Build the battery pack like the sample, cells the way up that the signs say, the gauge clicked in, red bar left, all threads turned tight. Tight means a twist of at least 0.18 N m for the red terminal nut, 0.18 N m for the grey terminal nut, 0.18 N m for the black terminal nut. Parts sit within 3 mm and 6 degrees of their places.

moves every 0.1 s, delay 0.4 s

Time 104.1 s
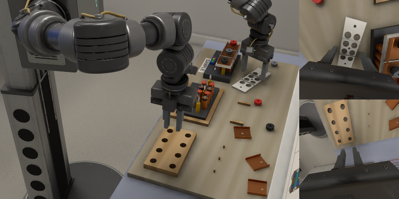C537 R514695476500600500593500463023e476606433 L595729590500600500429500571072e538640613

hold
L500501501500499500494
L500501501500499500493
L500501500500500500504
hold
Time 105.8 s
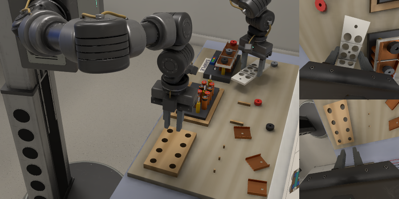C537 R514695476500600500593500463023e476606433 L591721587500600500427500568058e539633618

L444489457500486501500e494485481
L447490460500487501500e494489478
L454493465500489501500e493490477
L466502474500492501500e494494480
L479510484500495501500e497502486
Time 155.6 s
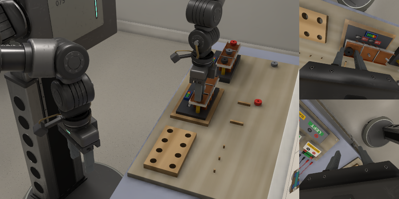C537 R457695442500600500436500577055e404607422 L539714537500600500524500597031e561619587

L500499501500437499500
L499500500500437500500e501504501
L500500500500437500500e500498500
L500500500500437500500e498495497
L499499500500437500500
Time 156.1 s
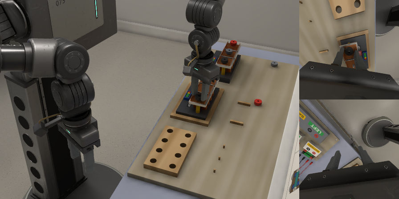C537 R457695442500600500436500577055e404607422 L539714537500600500427500568031e561620588

L499500500500441500487e501502501
L500500500500461500500
L500500500500483500500
L500500500500496500500
L500500500500503500500
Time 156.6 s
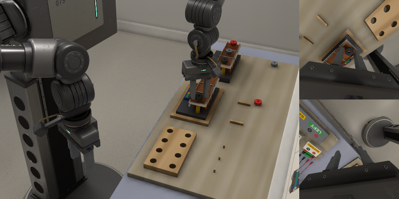C537 R457695442500600500436500577055e404607422 L539714537500600500405500470031e561620587

L500500500500524500493
L500500500500546500500
L500500500500559500504e498494498
L500500500500563500500
L500500500500563500500e498491499
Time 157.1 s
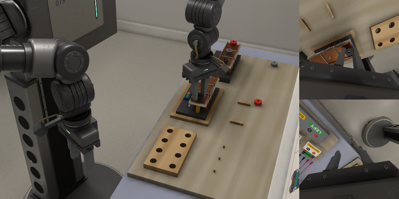C537 R457695442500600500436500577055e404607422 L539714537500600500413500451023e561621587

L500500500500563500500
L500500500500563500500
L500500500500563500500e497492497
L500500500500563500500
L500500500500563500500
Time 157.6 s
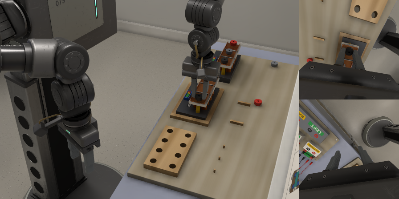C537 R457695442500600500436500577055e404607422 L539714537500600500411500545023e560618587

L500500500500564500500e497492497
L500500500500563500500
L500500500500563500500
L500500500500563500500e496492496
L500500500500564500500
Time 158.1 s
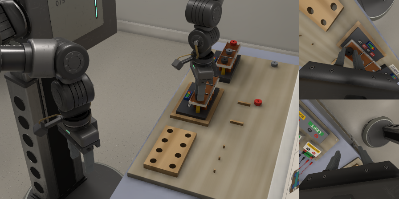C537 R457695442500600500436500577055e404607422 L539714537500600500495500600023e559615586

L500500500500563500500
L500500500500563500500e496492496
L500500500500563500500
L500500500500564500500e500500500
L500500500500563500500
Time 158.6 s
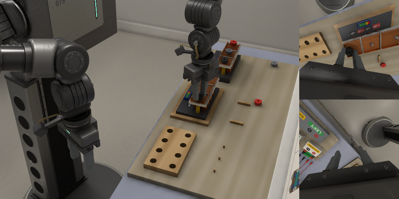C537 R457695442500600500436500577055e404607422 L539714536500600500585500553023e557611584

L500500500500563500500
L500500500500563500500
L500500501500563500500e502503502
L500500501500563500500
L500500501500563501500
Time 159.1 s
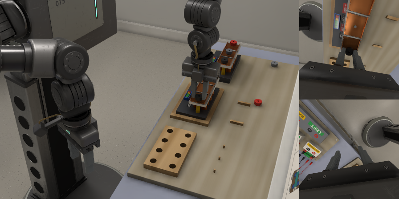C537 R457695442500600500436499577055e404607422 L539714536500600500588500452023e556609583

L500500501500559501500
L500500500500540500500
L500500500500518500500
L500500500500504500500
hold
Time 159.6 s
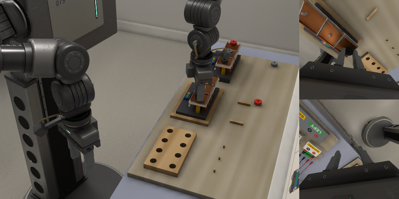C537 R457695442500600500436500577055e404607422 L539714537500600500502500400023e556609583

hold
L500500500500500500510
L500500500500500500508
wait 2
L500500500500487500500
L500500500500465500500
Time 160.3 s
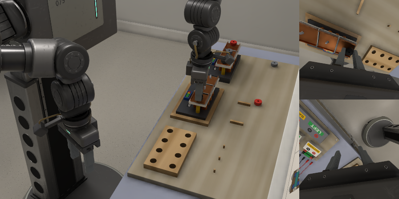C537 R457695442500600500436500577055e404607422 L539714537500600500477500403023e556608583

L500500500500446500500e502505502
L500500500500438500500
L500500500500437500500
L500499500500437500500
L500500500500437500500e503505503
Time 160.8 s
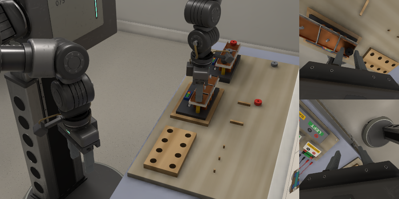C537 R457695442500600500436500577055e404607422 L539714537500600500496500400031e556609583

L500500500500437500500
L500500500500437500500
L500500500500437500500
L501500500500437500500
L501500501501437500500e502506501
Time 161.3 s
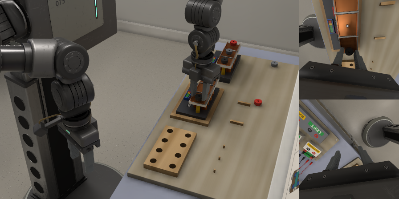C537 R457695442500600500436500577055e404607422 L539714536500600500584500446031e558612585

L500500501501436500500
L499500500500437499500
L500500500500437499500
L500500501500437500500e502506503
L500500501500436500500
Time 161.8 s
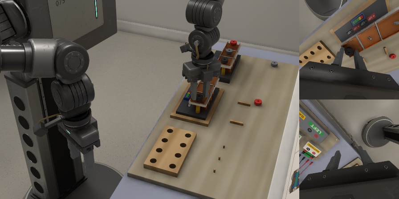C537 R457695442500600500436500577055e404607422 L539714537500600500588500547031e560616586

L500500500500437500500
L500500500500437500500e502506502
L500500501500437500500
L499500500500437500500e499495499
L499500500500437500500
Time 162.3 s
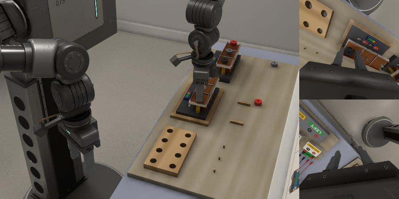C537 R457695442500600500436499577055e404607422 L539714537500600500503500600031e561620587

L500499500500437500500e499497499
L499500501500437500500
L500500500500436500500
L500500500500437500500e499496499
L500500500500450500487
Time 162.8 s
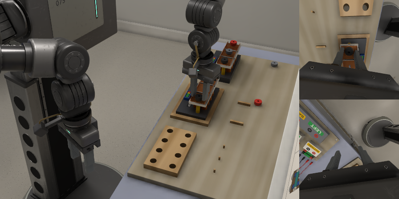C537 R457695442500600500436500577055e404607422 L539714537500600500414500552031e561620587

L499499500500472500500
hold
hold
hold
hold
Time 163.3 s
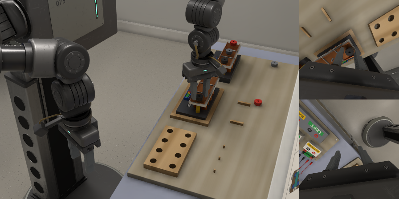C537 R458695442500600500436499577055e404607422 L539714537501600500411500455031e561620587

L500500500500513500493e499496499
L500500500500535500504
L500500500500554500500
L500500500500562500500e497492497
L500500500500563500500
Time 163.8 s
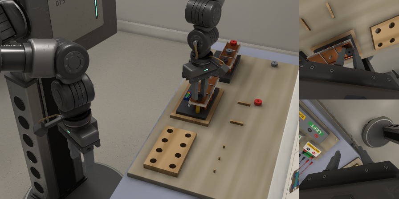C537 R457695442500600500436500577055e404607422 L538714537500600500415500448023e561620587

L500500500500563500500
L500500500501563500500e497492496
L500500500501563500500
L500500500500564500500
L500500500500563500500e497492498
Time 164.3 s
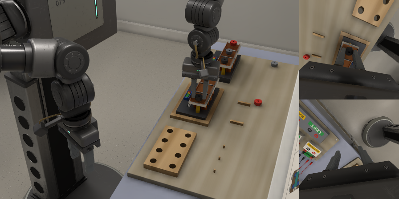C537 R457695442500600500436500577055e404607422 L539714537500600500406500535023e560617587

L500500500500564500500
L500500500500563500500
L500500500500563500500e497492497
L500500500500564500500
L500500500500563500500
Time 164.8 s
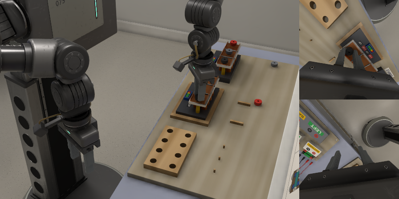C537 R457695442500600500436499577055e404607422 L539714537500600500485500599023e559614586

L500500500500563500500e496492496
L500500500500563500500
L500500500500564500500e500501500
L500500500500563500500
L500500501500564500500
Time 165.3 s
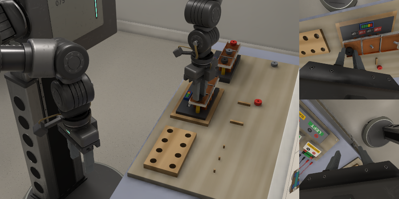C537 R457695442500600500436500577055e404607422 L539714536500600500578500562023e557610584

L500500501500564500500e500499500
L500500501500563500500e502503502
L500500501500562500500
L500500501500563500500
L500500501500564500500
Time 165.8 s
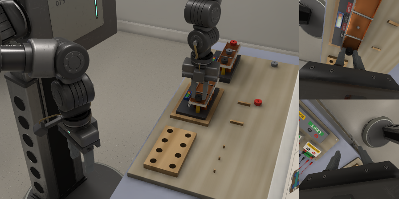C537 R457695442500600500436500577055e404607422 L539714536500600500592500462023e556609583

L500500501500563500500
L500500501500551500500e495492495
L500500500500528500500
hold
hold
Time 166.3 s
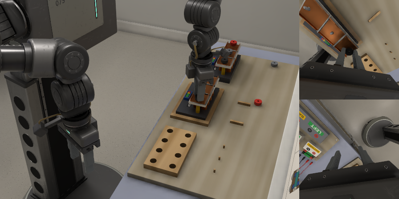C537 R457695442500600500436500577055e404607422 L538715537500600500512500401023e556609583

hold
L500500500500500500510
L500500500500500500508
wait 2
L500500500500487500500
L500500500500465500500
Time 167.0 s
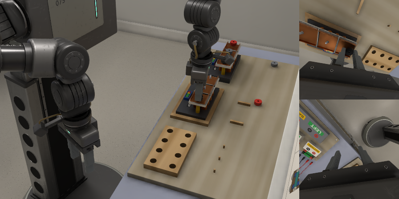C537 R457695442500600500436500577055e404607422 L538715537500600500477500403023e555606582

L500500500500445500500
L500500500500437500500
L501500501500436500500e503507503
L501500500500437500500
L500500500500436500500
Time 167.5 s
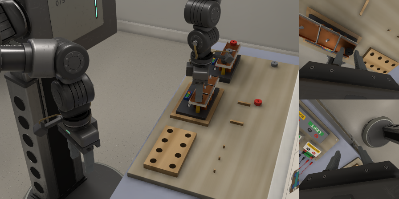C537 R457695442500600500436500577055e404607422 L538715537500600500496500400031e556607582

L499500500500436500500
L500500500500436500500e502505502
L501500500500437500500
L501500500500436500500
L500500501501436500500
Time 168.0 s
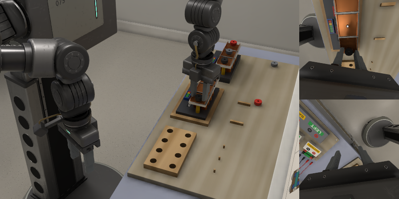C537 R457695442500600500436500577055e404607422 L539715536500600500585500448031e558611584

L500500501501436500500
L500500500500437500500e502505502
L500500500500436499500
L500499500500436499500
L499500501500436500500
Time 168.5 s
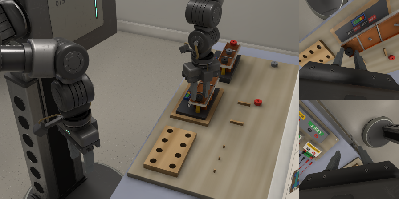C537 R457695442500600500436500577055e404607422 L539715537500600500587500550031e559615586

L500500501500436500500e502507502
L500501501500436500500
L500500500500436500500
L499500500500436500500e502506502
L499500500500436500500e499495499
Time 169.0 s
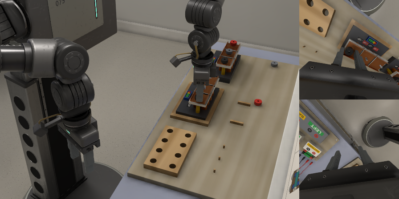C537 R457695442500600500436500577055e404607422 L539714537500600500498500600031e560619587

L500500500500449500487
L500499500500472500500
hold
hold
L500500500500512500500e499495499
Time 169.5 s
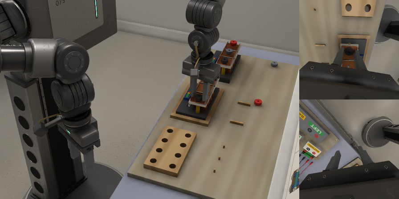C537 R457695442500600500436500577055e404607422 L539715537500600500411500546031e561621588

L500500500500533500493
L500500500500551500500
L500500500500559500504
L500500500500559500500e497492497
L500500500500560500500
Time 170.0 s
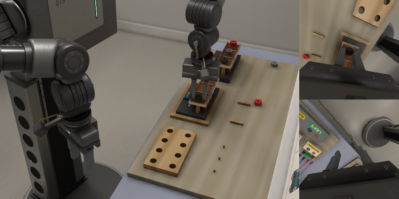C537 R457695442500600500436500577055e404607422 L539715537500600500404500527024e561620587

L500500500500560500500
L500500500500559500500
L500500500500560500500e497491497
L500500500500560500500
L500500500500560500500
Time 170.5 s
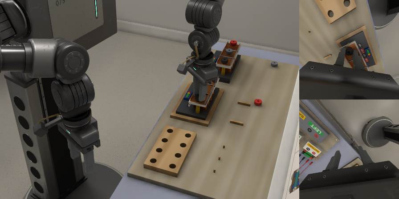C537 R457695442500600500436499577055e404607422 L539715537500600500464500593023e560617586

L500500500500560500500
L500500500500560500500e496491496
L500500500500560500500
L500500500500559500500
L500500501500559500500
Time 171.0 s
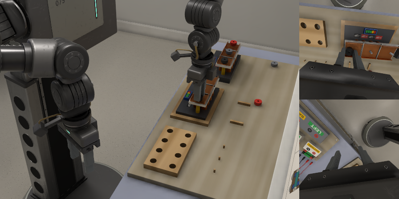C537 R457695442500600500436500577055e404607422 L539715536500600500558500581023e558613585

L500500501500559500500e496491497
L500500501500560501500e499498500
L500500501500555500500
L500500501500547500500
L500500500500534500500
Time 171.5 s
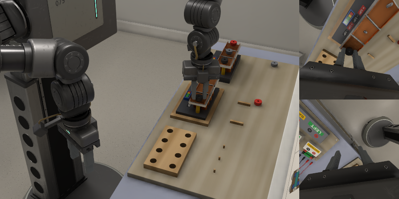C537 R457695442500600500436500577055e404607422 L539715536501600500600500495023e557610583

hold
L500500500500506500500
hold
hold
L500500500500502500510
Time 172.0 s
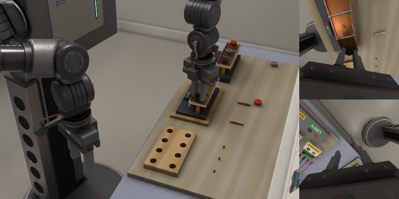C537 R457695442500600500436500577055e404607422 L538715536500600500564500423023e556609583

L500500500500502500506
hold
hold
L500498501
L501489501500499500500
L502482501500498500509
